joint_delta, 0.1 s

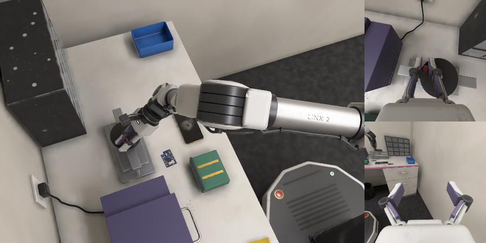R joints 112 42 80 71 -79 20, 620 -361 289, 47 88 -7, 88 -45 18, 96. L joints 124 65 85 61 57 136, 389 798 149, -11 71 -69, 99 16 0, 15. Torso joints 731. Camera -69 809 1139, 42 -19 -89, -36 -93 3

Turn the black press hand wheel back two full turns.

R499499498501500501500 L501480547501523541497
